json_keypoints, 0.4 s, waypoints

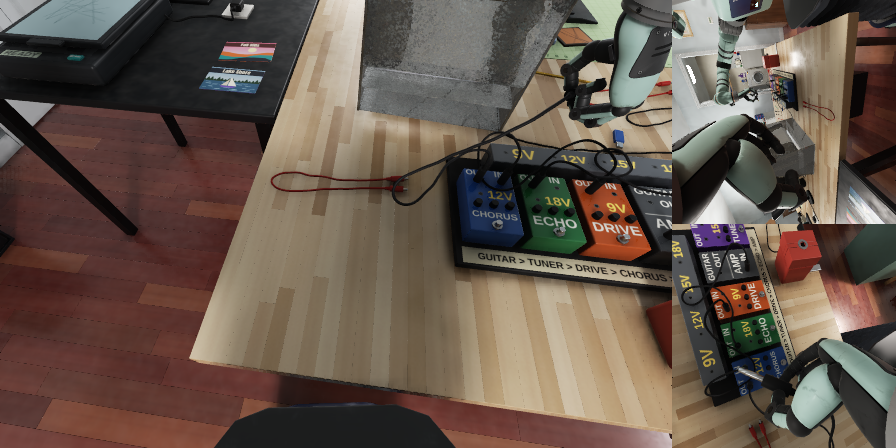R 505 -282 251, 61 15 -78, -74 -27 -62, 3, tips 14 26 90, 16 46 91, 5 38 53. L 498 421 299, 73 -23 -64, 29 96 0, 13, tips 14 -21 90, 14 -58 92, 6 -36 62. Base. Head -1 44. Camera 191 -1 474, 54 -2 -84, -2 -100 1
{"right": {"points": [431.9, -300.2, 344.3, 513.1, -279.0, 257.7, 496.1, -285.2, 243.4], "thumb": [14.4, 26.2, 89.9], "index": [15.8, 46.3, 91.2], "middle": [5.4, 37.6, 52.6]}, "left": {"points": [409.9, 447.8, 375.9, 502.9, 436.7, 299.0, 493.2, 404.9, 299.1], "thumb": [14.4, -21.2, 90.3], "index": [14.1, -57.9, 91.6], "middle": [5.6, -36.2, 62.0]}, "base": [0.0, 0.0, 0.000], "head": [-0.024, 0.769]}

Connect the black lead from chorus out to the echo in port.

{"right": {"points": [390.5, -344.2, 345.4, 476.6, -320.7, 264.6, 461.5, -317.7, 251.8], "thumb": [15.4, 36.2, 84.9], "index": [17.8, 34.3, 84.3], "middle": [5.4, 37.4, 52.9]}, "left": {"points": [410.0, 447.2, 376.3, 503.1, 436.5, 299.5, 493.2, 404.0, 299.5], "thumb": [14.6, -21.0, 90.3], "index": [13.9, -57.8, 91.6], "middle": [5.6, -36.7, 61.4]}, "base": [0.0, 0.4, 0.001]}
